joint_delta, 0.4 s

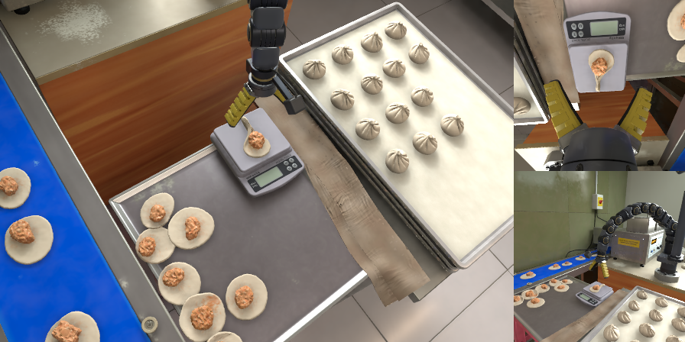R joints -57 20 -5 14 10 17 161, 241 501 126, 2 18 -98, 98 -18 -1, 81. Camera 577 818 761, -36 -31 -88, -81 57 13

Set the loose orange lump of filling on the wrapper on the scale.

R500494500503502502498499
